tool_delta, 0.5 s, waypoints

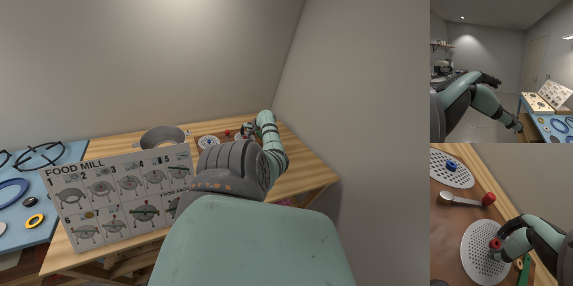R 197 589 687, -1 100 1, -52 -1 85, 33, tips 13 17 104, 18 62 105, 4 62 105. L -419 40 -263, -60 54 58, 78 27 56, 81, tips 13 10 103, 18 -89 104, 3 -89 105. Base. Head -80 43. Camera 626, 2 69 72, 100 -3 0

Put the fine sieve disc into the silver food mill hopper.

R500501509500500500501t500501500i500500500m500500500 L500500500500500500500 B500500500
